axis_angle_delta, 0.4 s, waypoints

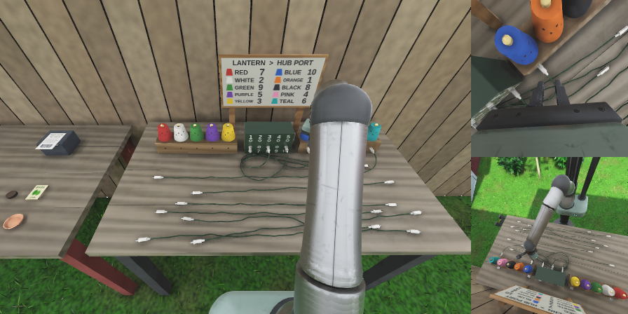R 666 -184 109, 22 -15 -96, -59 -81 -1, 22. Base. Head 0 46. Camera 13 150 704, 70 0 -72, 0 -100 0

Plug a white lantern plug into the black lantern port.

position: -1.5 -12.3 -0.3; rotation: -0.06 -0.05 -1.00 25.1
base: 0.0 0.0 0.0
